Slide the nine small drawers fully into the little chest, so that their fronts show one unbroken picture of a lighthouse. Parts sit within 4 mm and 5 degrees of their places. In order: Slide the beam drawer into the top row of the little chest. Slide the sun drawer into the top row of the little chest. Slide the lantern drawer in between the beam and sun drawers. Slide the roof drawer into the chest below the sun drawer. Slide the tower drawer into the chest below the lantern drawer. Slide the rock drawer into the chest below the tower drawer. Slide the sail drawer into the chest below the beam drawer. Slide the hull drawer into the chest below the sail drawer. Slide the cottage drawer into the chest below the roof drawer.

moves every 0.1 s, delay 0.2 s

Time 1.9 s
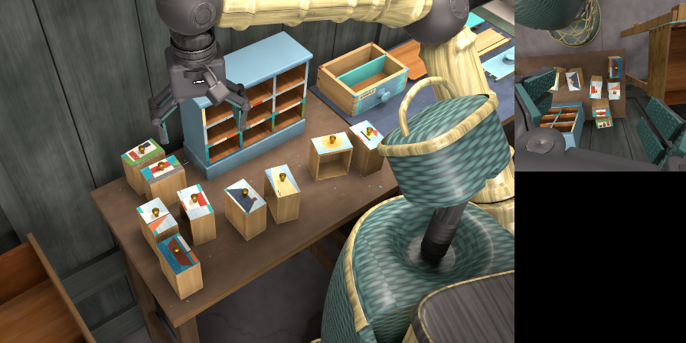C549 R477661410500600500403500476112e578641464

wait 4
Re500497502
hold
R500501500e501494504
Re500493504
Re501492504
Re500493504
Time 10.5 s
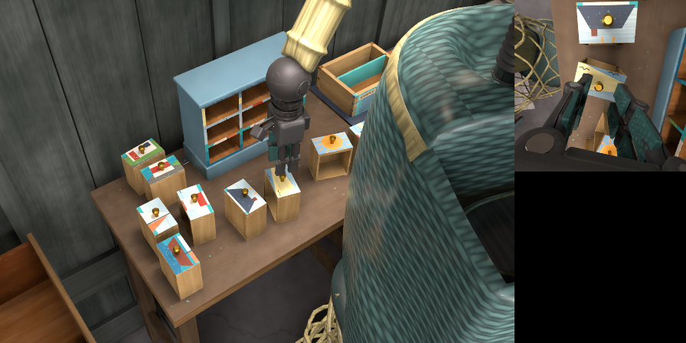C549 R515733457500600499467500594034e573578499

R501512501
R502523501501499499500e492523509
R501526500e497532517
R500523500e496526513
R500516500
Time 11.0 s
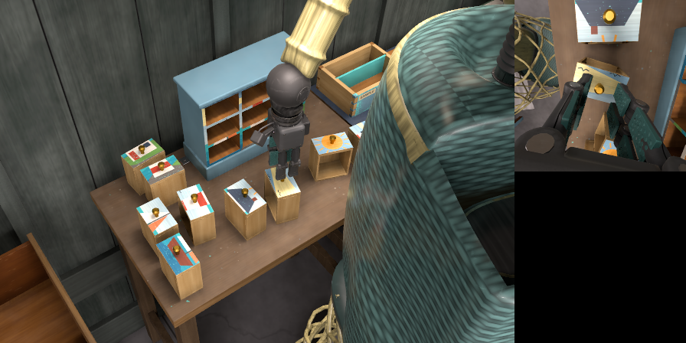C549 R515739457501600500466500594034e571586502

R500509499
R500504499
hold
hold
R500500500500500500467
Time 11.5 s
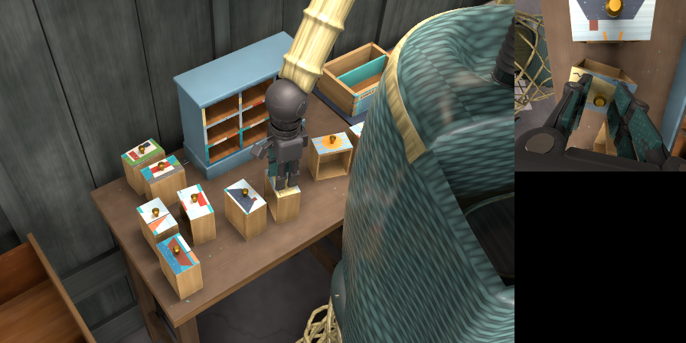C549 R515745457501600501466500594034e569591504

hold
hold
hold
hold
hold
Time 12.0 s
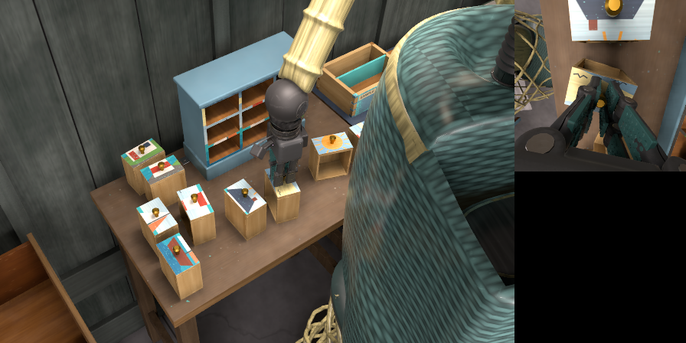C549 R515745457501600501466500594010e569591504

R500491500500500501500
R500484503501501503500
R501484510504504509500
R502488516506507515500e524490507
R503493515507509518500e544519531
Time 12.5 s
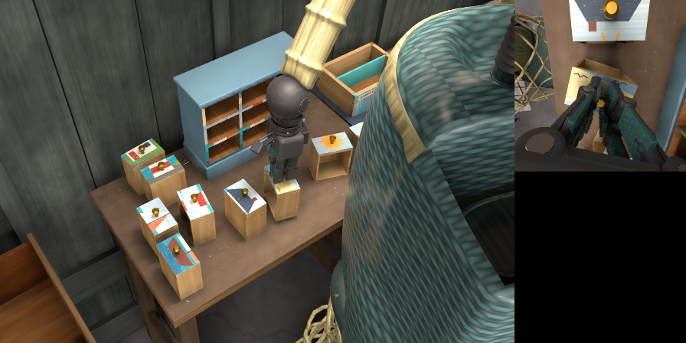C549 R515741458497600502468497595010e572586503

R503497514507509519500e555544544
R503500513507510521500e555556543
R502501510508512523500e550564538
R502502505509513524500e546575533
R502504501509513526500e538583525
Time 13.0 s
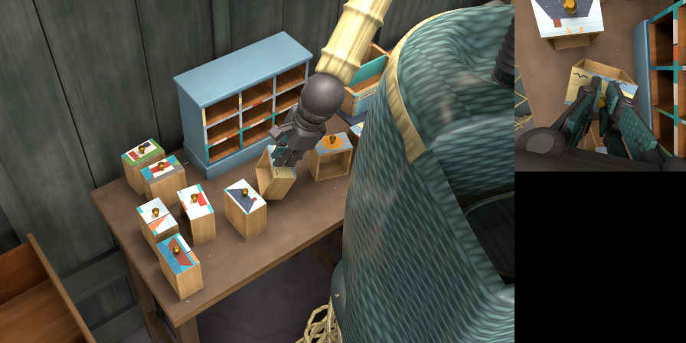C549 R516739466464592518489477597010e598607522

R502506497508513527500
R502505494508514528500
R499503491509513528500
R497500488509513529500
R494496487509513529500
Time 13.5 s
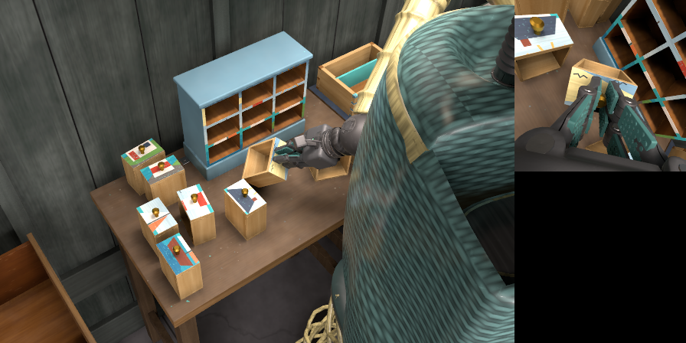C549 R517740465434562542527467590010e612651529

R491492488509513529500
R486485489508513529500e476558480
R481477489506515529500
R477472491503516524500e477554474
R475471492500517518500e489560472
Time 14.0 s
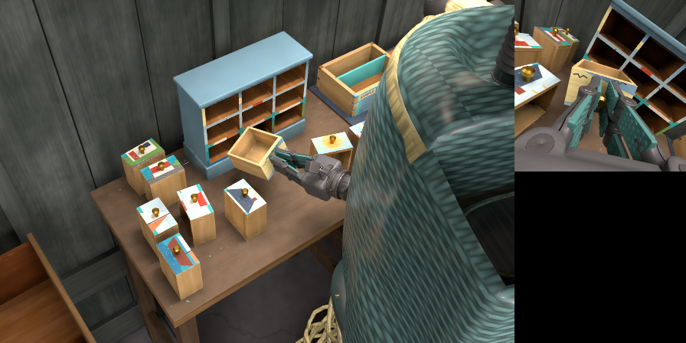C549 R512735460426515566563480575010e603686521

R480475495499514512500e497554473
R487484497499509506500e502541478
R493492498499504503500e503524487
Re502510495
R499500500501500500500
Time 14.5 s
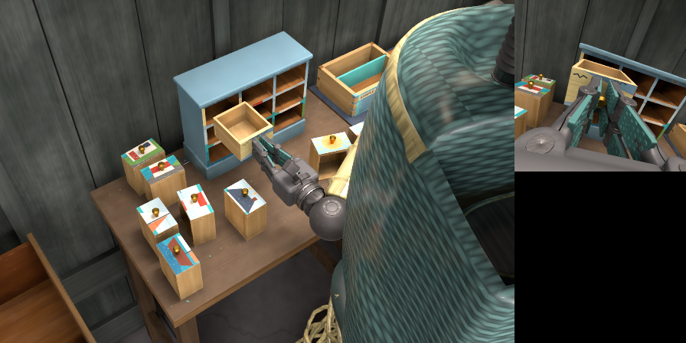C549 R502722457442500582582499558010e602710509

hold
hold
hold
R496499503500501500500e503505497
R492497508e506508495
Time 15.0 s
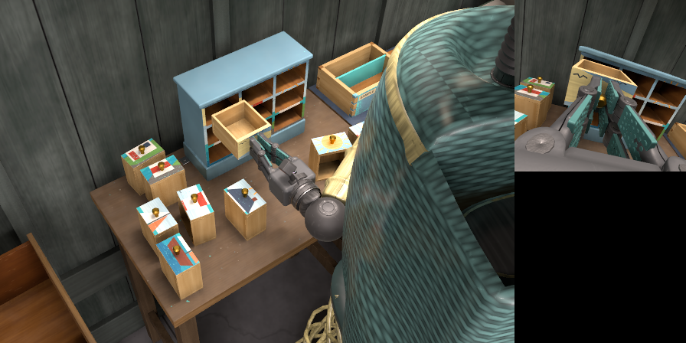C549 R501722457443499582582499557010e601710509

R491498510500501500500e508509496
R492500509e509509497
R493500509e510508497
R493499510e511508497
R492500511e514512494
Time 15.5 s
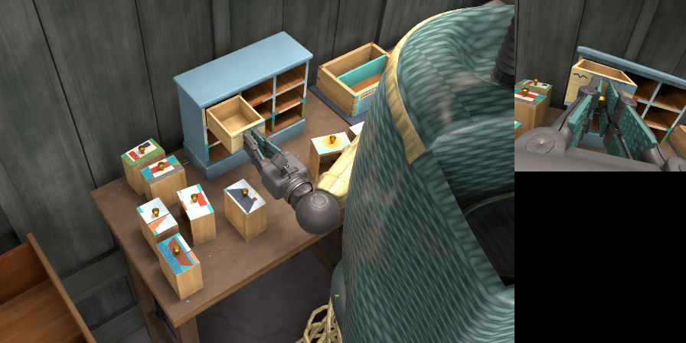C549 R497722462444499583583499556010e606715507

R491500512e516517491
R490500514e515516491
R489501517e510507497
R485500521
R482500525
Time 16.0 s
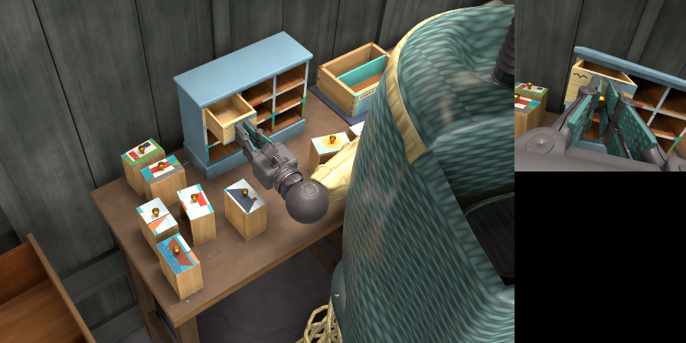C549 R492722469444499583583499556010e612721503

R481500526
R483500524
R488499517
R493500510
R496500505
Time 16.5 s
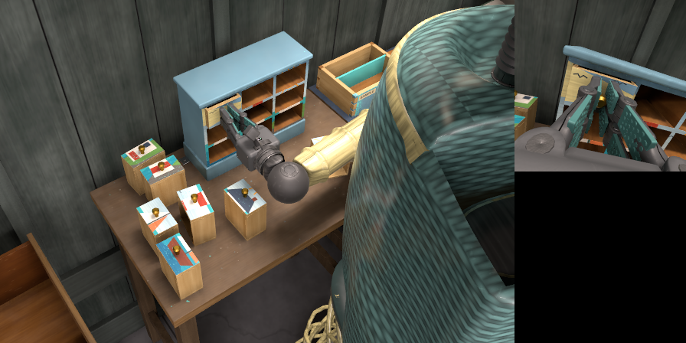C549 R483722482444499583583499556010e611717506

hold
hold
R499500501500500500523
hold
hold
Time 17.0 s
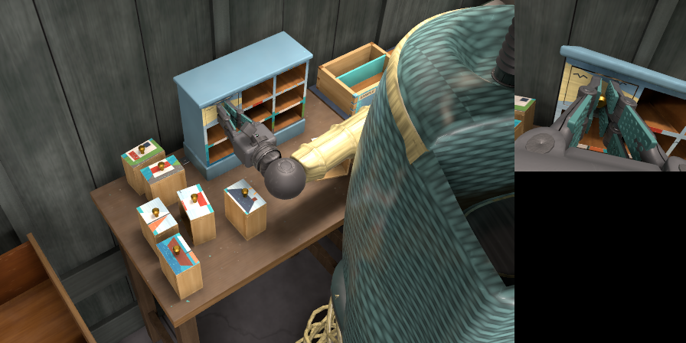C549 R482722482444499583583499556010e611716506

R498500502
hold
hold
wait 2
R503500494
R509500487500500499500
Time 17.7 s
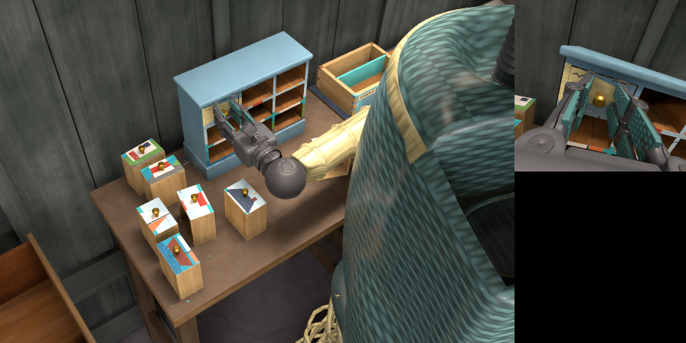C549 R482722482444499583583499556032e611716506

R515500485500496490500
R519500489500492479500
R519500495500488473500
R518501499501487472500
R517500501501486471500
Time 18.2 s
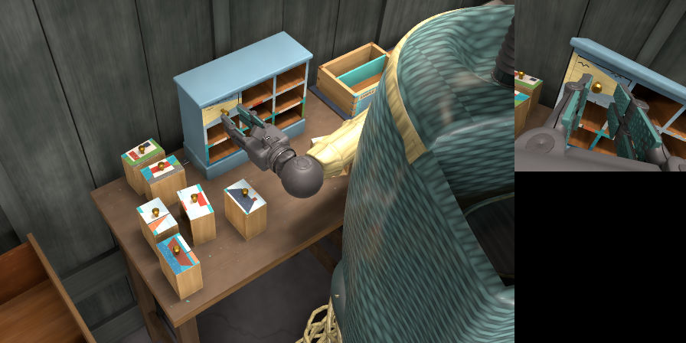C549 R490722477437514576573478565033e617709512

R517501501501484471500
R518501502501483472500
R519502503501482472500
R519502503501482473500
R519502503501481474500
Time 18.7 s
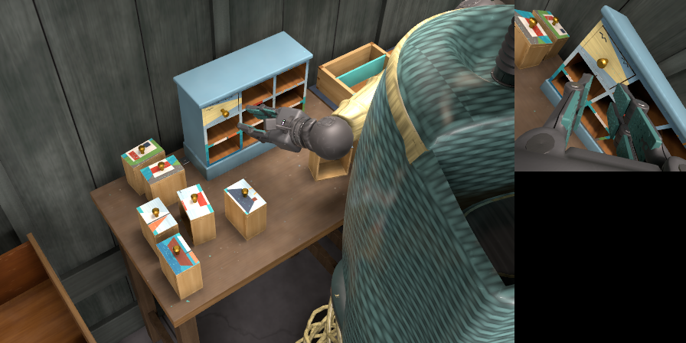C549 R500723478433547557531447579033e627681525

R520502503501480474500
R522503504501479474500
R523503504501478475500
R523504504501477476500e507432501
R523504505501476477500e504437497
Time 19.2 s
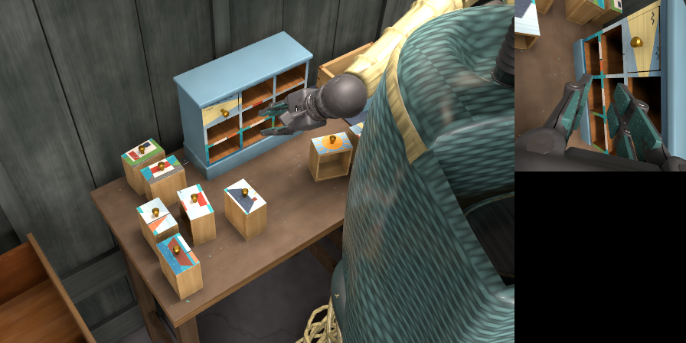C549 R511725479444575536473443578033e633645531

R523505506501476478500e500436495
R524505506500475480500e496438491
R524506505500474481500e493442489
R524506506501474482500e489447488
R524506506500473483500e487453487
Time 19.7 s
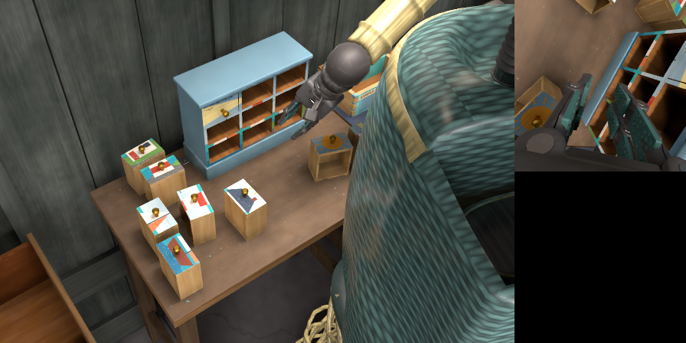C549 R523728482462591518428459556033e633619529

R524506506500473485500e488459487
R524506506500474486500e487466488
R524506506499474487500e488474490
R523506506499474488500e490480492
R521506506499476489500e491487494
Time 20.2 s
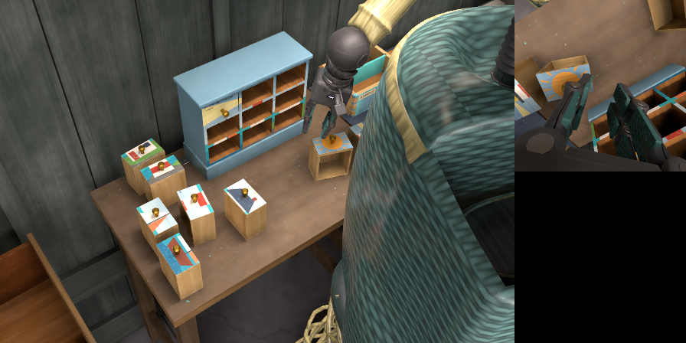C549 R538732485485599504401484507033e627594522

R518505504499479490500e492493496
R513503503500484492500e494496498
R508502502500490495500e495499499
hold
R501501500500499499500
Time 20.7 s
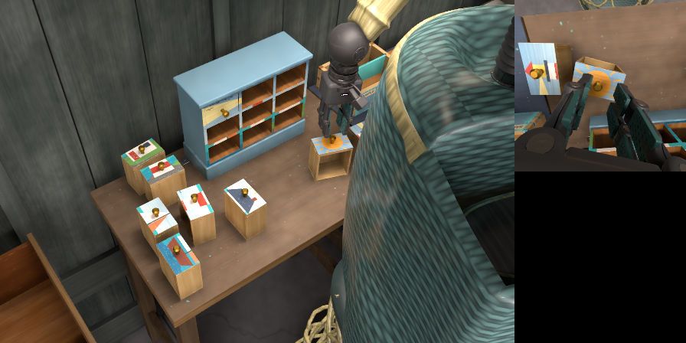C549 R546734487499600500404499473033e624590520

hold
hold
R499510500
R499521500
R499524500
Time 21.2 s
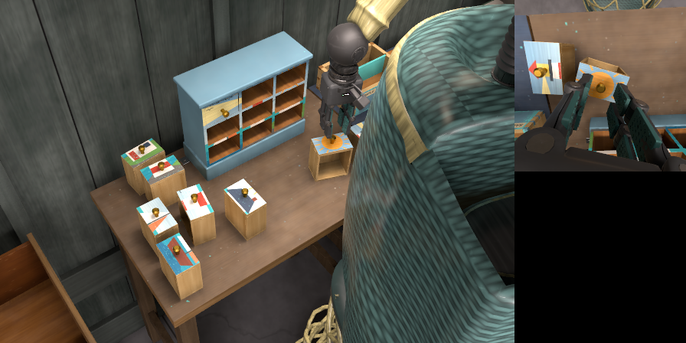C549 R546736487500600500404500472033e623591520

R499520500
R500514500501500500500
R500508500
R500503499
R500501500
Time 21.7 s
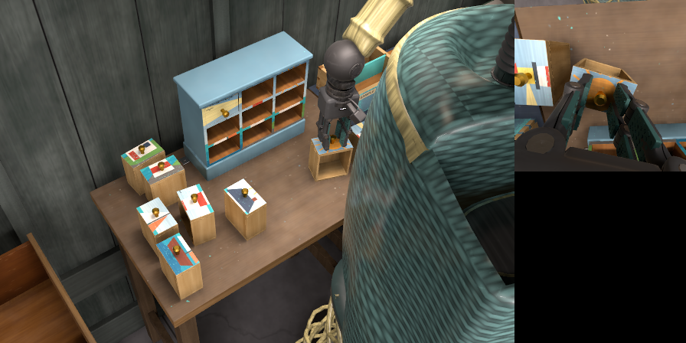C549 R546745487500600500404500472033e618598523

R500501500500500500467
hold
hold
hold
hold
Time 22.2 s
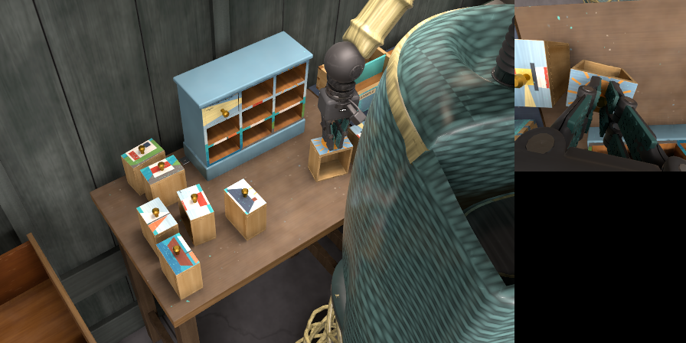C549 R546746487500600500404500472010e618598523

hold
R499492499500501501500
R496485498501503503500
R488483495502510508500
R481487491502517512500
R478491490502521515500e520521508
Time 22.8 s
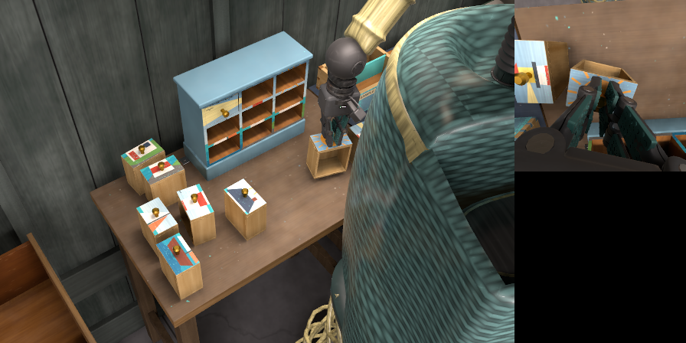C549 R544741486495600502402495479010e621596522

R478494489502522517500e527536513
R478496488501523519500e530550515
R478498487501523520500e529562515
R478501486501523520500e527571514
R479503485500523521500e522580509
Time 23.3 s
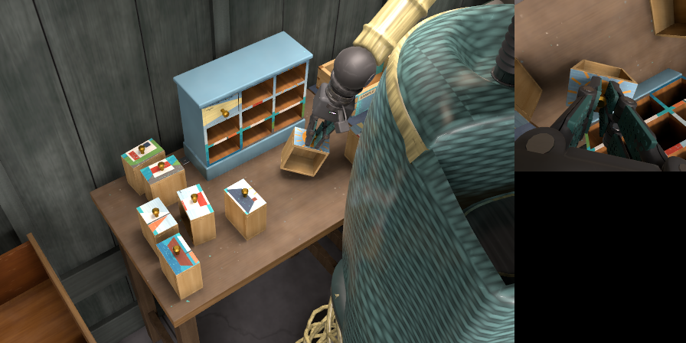C549 R532738480467594513408465519010e633616528

R483504487499523522500e515572504
R486505487499523522500
R488506487498522523500e489543499
R491507488498522524500e477526500
R494507490497521523500e487538497
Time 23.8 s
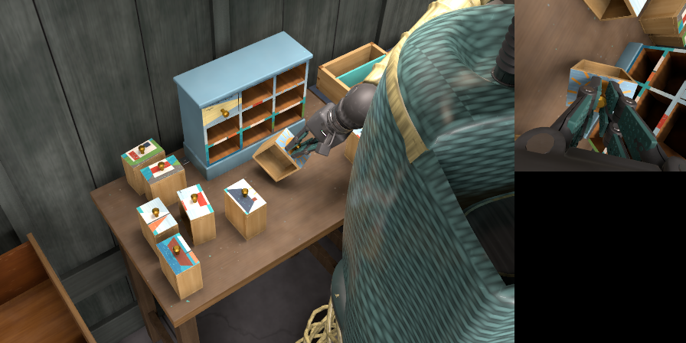C549 R524739473445578529439439551010e640646531

R498507490497521524500e505564492
R505505494496520525500
R509503497496519526500
R510500501496518526500
R512497504495517527500
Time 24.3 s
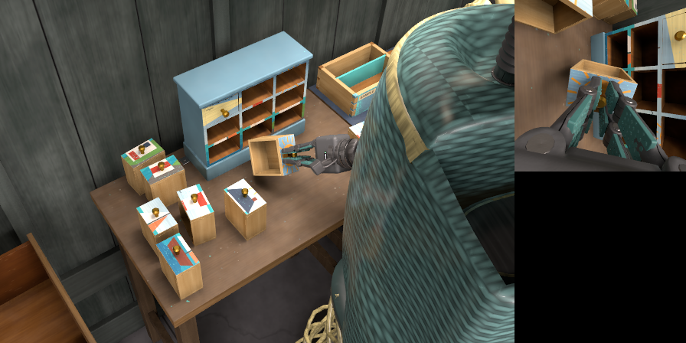C549 R523742469430549551500428569010e641679525

R515492507494515527500
R518489510493514528500
R518485514492513529500
R517482517492512528500
R517479520491511528500
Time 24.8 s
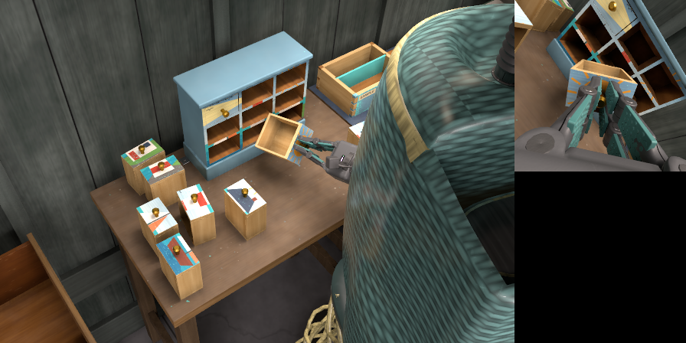C549 R531736474429520567553452570010e660701513

R517476522490511528500
R516477521490510525500
R513479519491509522500
R508485514494507515500
R504491509496505509500
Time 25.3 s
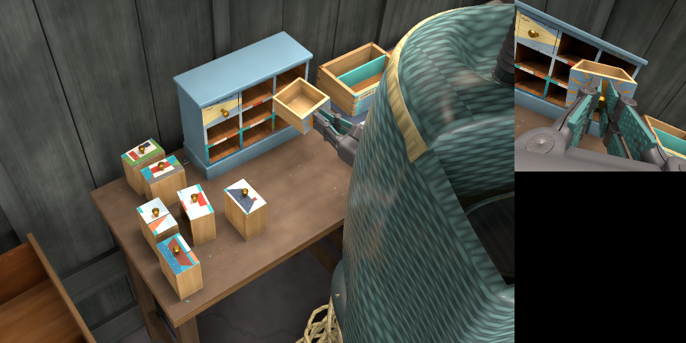C549 R539724485438501578578497562010e675706505

R502495504498503505500
hold
hold
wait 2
R497500501500501499500
R495499503
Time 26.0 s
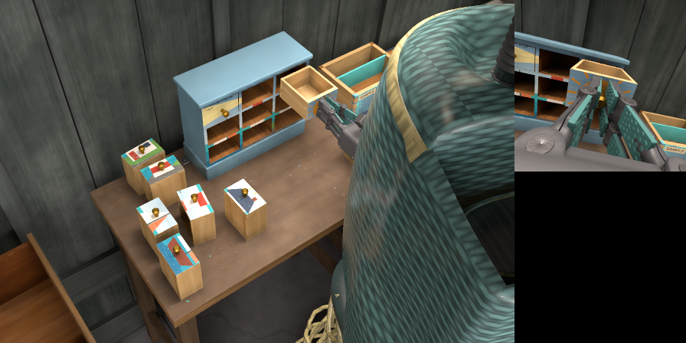C549 R540722487442499581581507558010e675708504

R495499504500501499500
R495500506
R494500508
R493500510
R492500511
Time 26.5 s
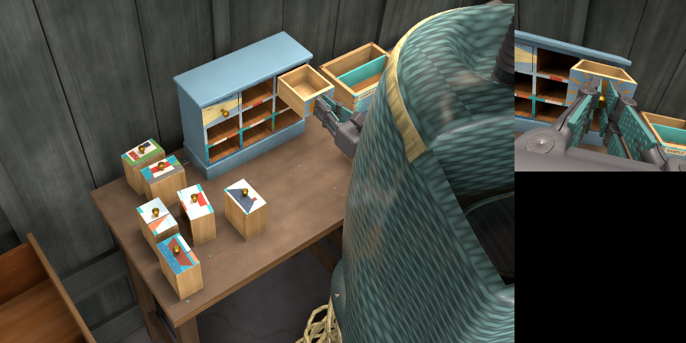C549 R538722490443500582582505557010e673707505

R490499512
R489499514
R488500517
R485500521e493496505
R482500525e491496506
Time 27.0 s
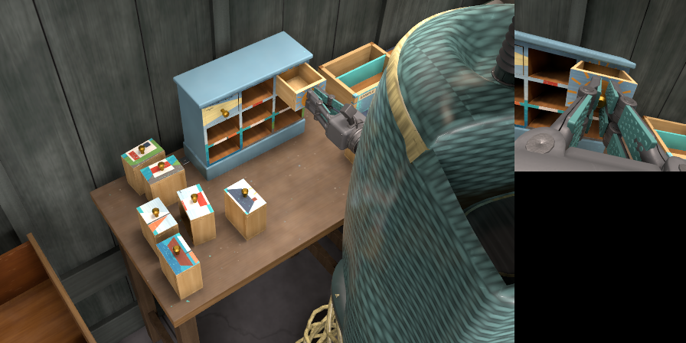C549 R533722497443500582582505557010e670705508

R481499526
R483499524
R488499517
R493500509
R496499504
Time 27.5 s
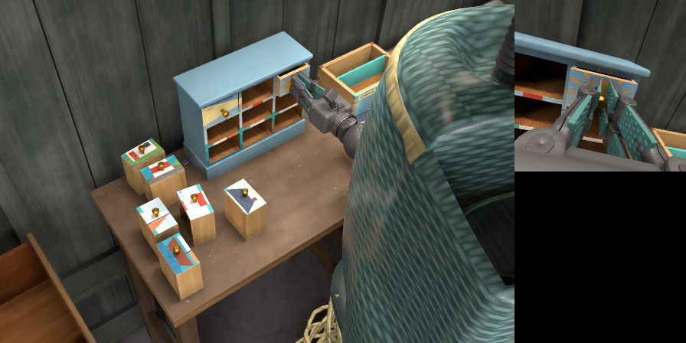C549 R524722510443500582582505557010e665702511

hold
R499499501500500500500
hold
R499500501500500500523
hold
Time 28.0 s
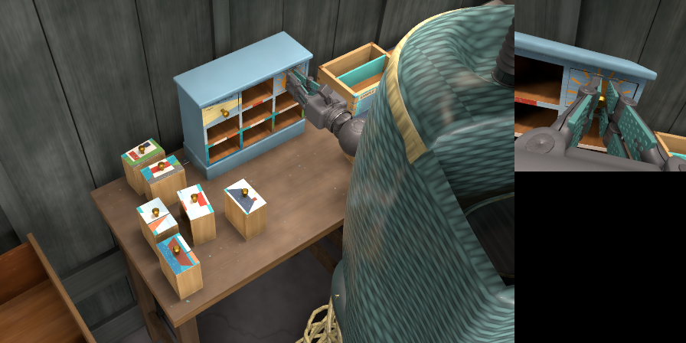C549 R523722511443500582582505557010e664702511

hold
hold
hold
hold
R503500494
R509500487498501500500
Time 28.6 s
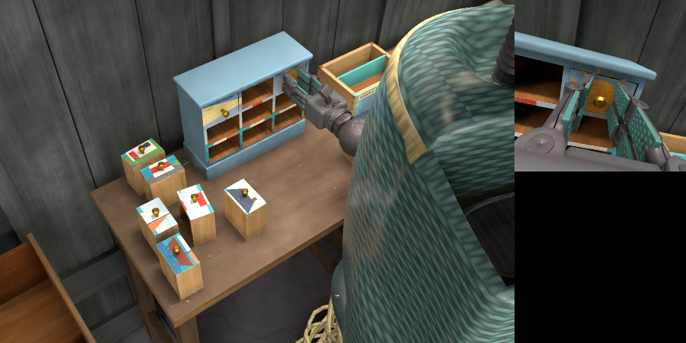C549 R523722511443500582582506557032e665702511

R518504486489504502500
R524508489480507504500
R524510495474510504500
R522511500471511504500
R520511502471513505500
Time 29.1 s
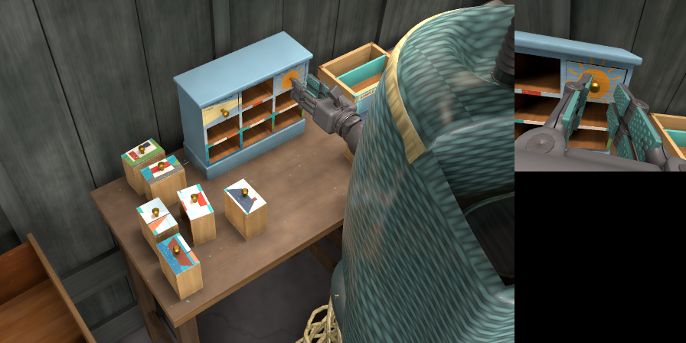C549 R531724506448516584585520549033e670705507

R520510501472514505500
R521510500472515504500
R521509499472515504500
R521509498472516503500
R521508496472517503500e506511490
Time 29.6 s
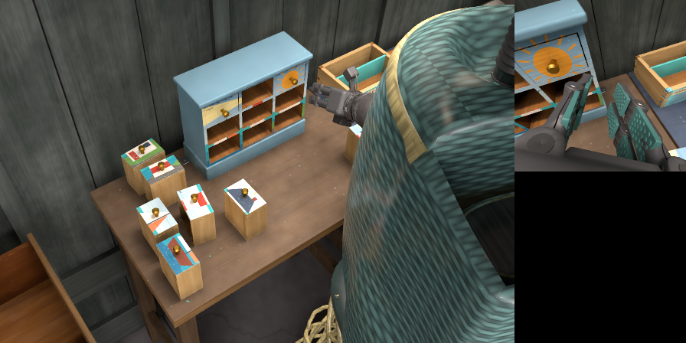C549 R543730506466556575590544508033e676709502

R522506493473518502500e505512489
R523505491474519501500
R523504490475520500500
R523503488475520500500e507492502
R523502487476521499500e512472514
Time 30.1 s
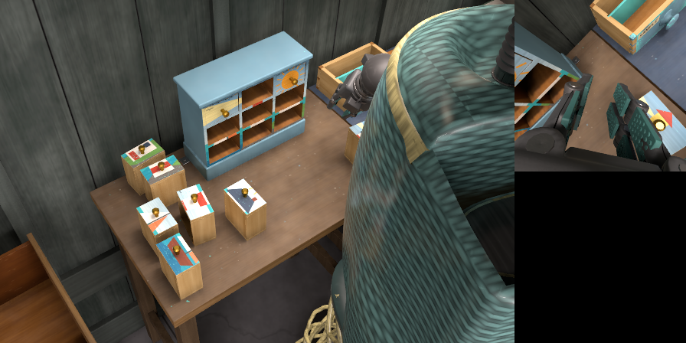C549 R555733503483587546582539457033e679715497

R523501487477522497500e513466516
R521501488479520496500e512474510
R517500489482517496500e512477508
R512500492487513497500e509485504
R507500496492508498500
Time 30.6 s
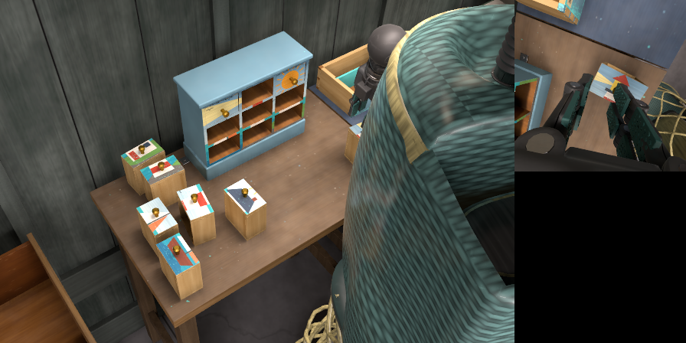C549 R567734496497599511558510419033e686702502

R503501498496503499500
hold
hold
R499511500
R499521500
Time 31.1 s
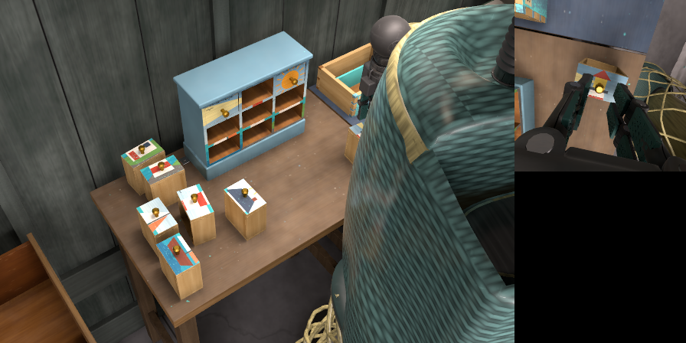C549 R570734494500600500550500413033e687700502

R499524500
R500520500500500500500
R500514500
R500508500e501506496
R499504500
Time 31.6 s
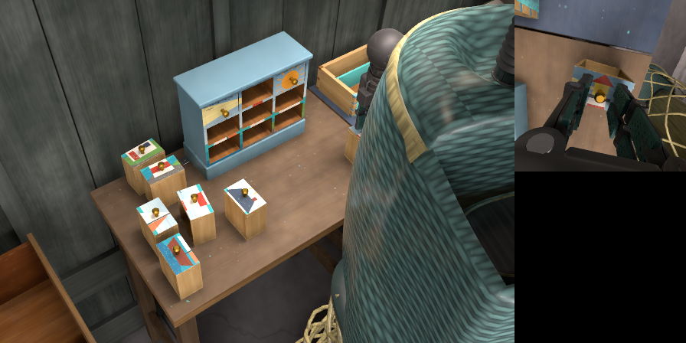C549 R570744494500600500550500413033e689703500

hold
R500501500500500500490
R500501500500500500490
R500501500500500500471
hold
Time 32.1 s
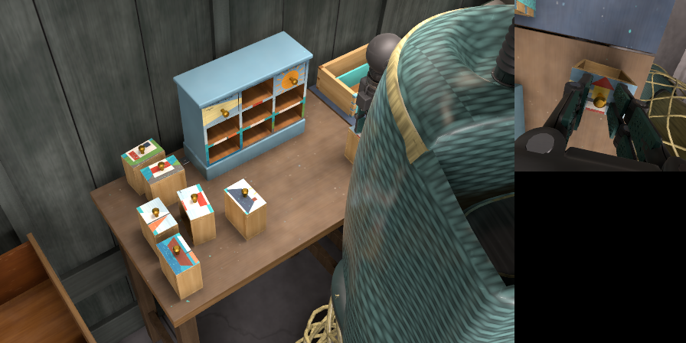C549 R570745494500600500550500413023e689704499

hold
hold
hold
hold
R498492500501499500500
R494483500503496500500
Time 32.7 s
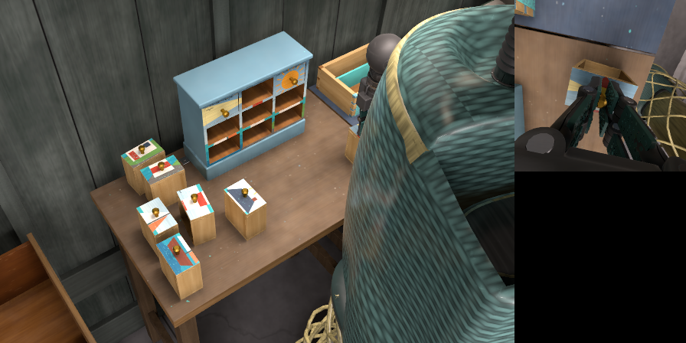C549 R570745494500600500550500413010e689704499

R483481499509488500500
R472485496515480501500
R466489493519476500500e464498519
R464493490520474499500e460499518
R464498486520474498500
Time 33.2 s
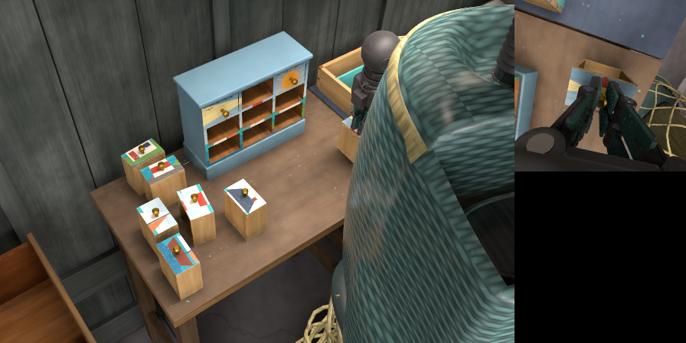C549 R561738494497599516567514427010e677701507

R465500483521474498500
R466504481522475497500
R467505478522475497500
R469506477522476498500
R472505477523477500500
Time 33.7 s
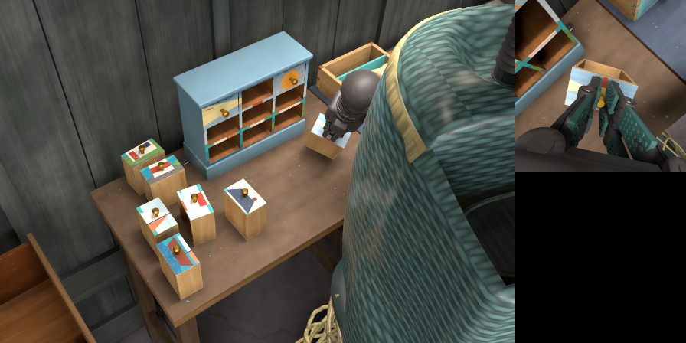C549 R542738485485585550593530477010e653699516

R476503478524477501500
R479499481525478502500
R481493485526480503500
R484486490527483503500
R486479495529486503500
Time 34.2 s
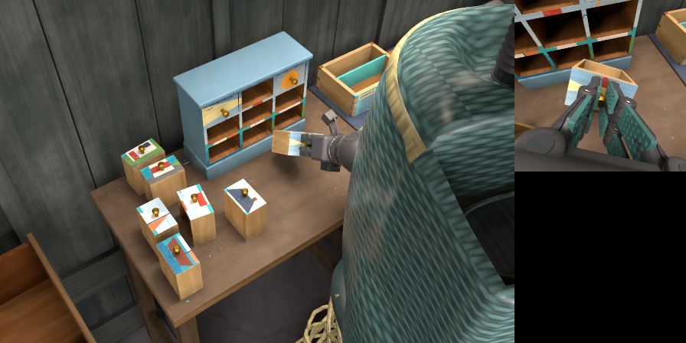C549 R529740474458556572591529531010e632692521

R486474498530489503500e468483505
R487471500528494503500e481500499
R490472501524499502500e492512495
R494478501517501501500e497512495
R496486501511502501500e498510496
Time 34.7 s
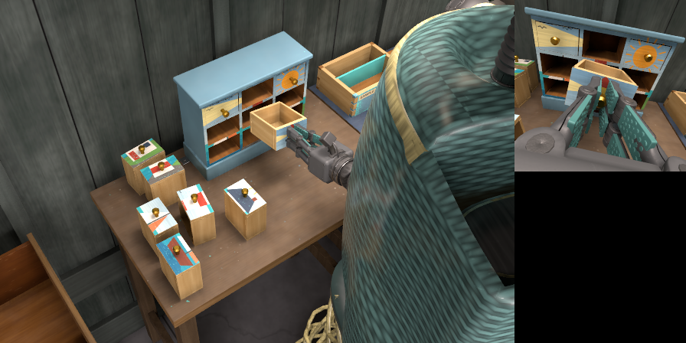C549 R521727472441512580581508559010e619687523

R497493501
hold
hold
hold
R499500502501500501500e505504499
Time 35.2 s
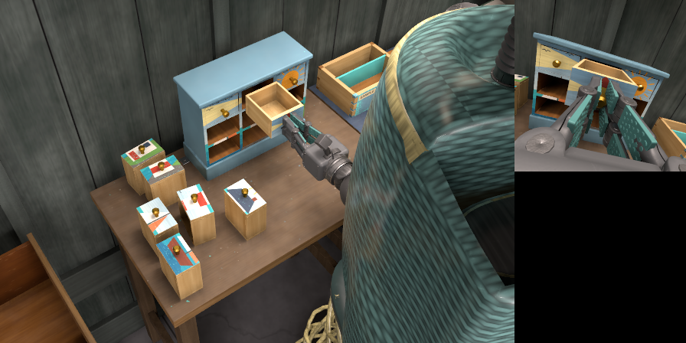C549 R520722473442501582582501558010e618690522

R497500505501499501500e511506498
R496500507501499500500e513507498
R496500507e512507498
R494500507e511508497
R493500509e512508497
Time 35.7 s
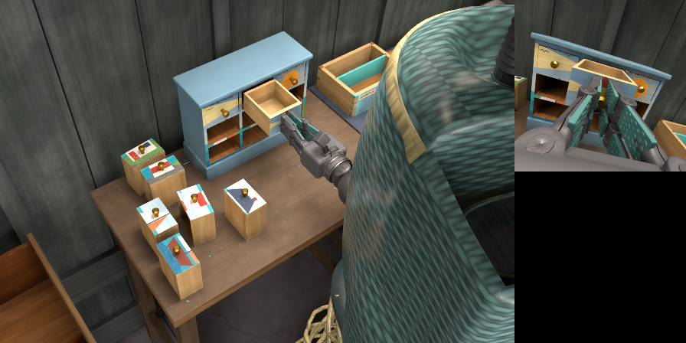C549 R518722475442500581581500558010e623693521

R492500511e515511495
R491500513e518515493
R490500515e517515493
R489500516e510507497
R485499521
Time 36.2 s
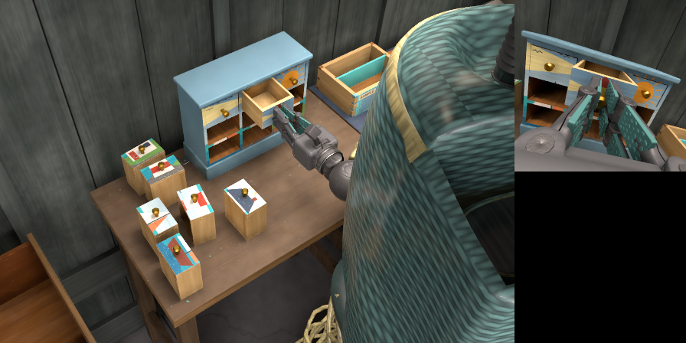C549 R513722482442500581581500558010e631700518

R482499526
R481499526
R483499524
R488500517
R492499510
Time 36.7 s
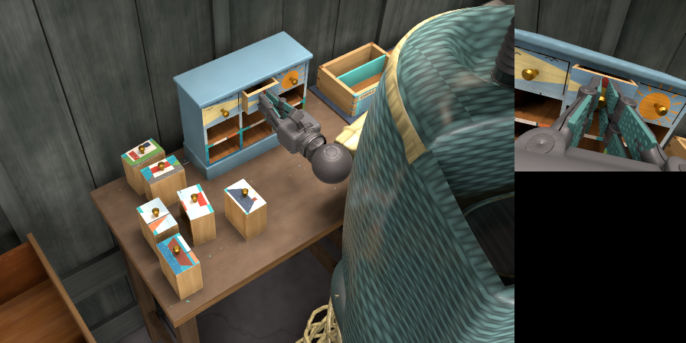C549 R504722495442499581581500558010e631696520

R496499504
hold
R499500502
hold
R499500501500500500523
hold
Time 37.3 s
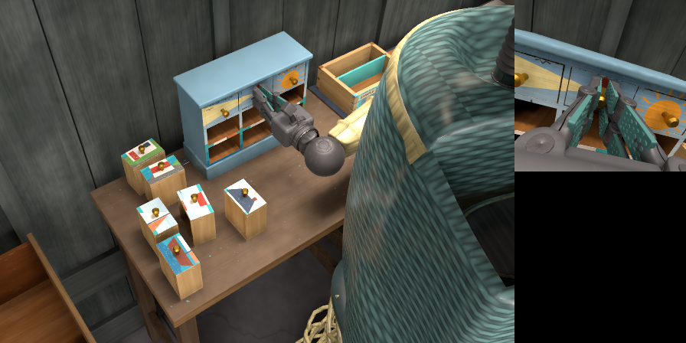C549 R502722497442500581581500558010e631695520

R499500502
hold
hold
hold
R505500495
R509501487499500499500
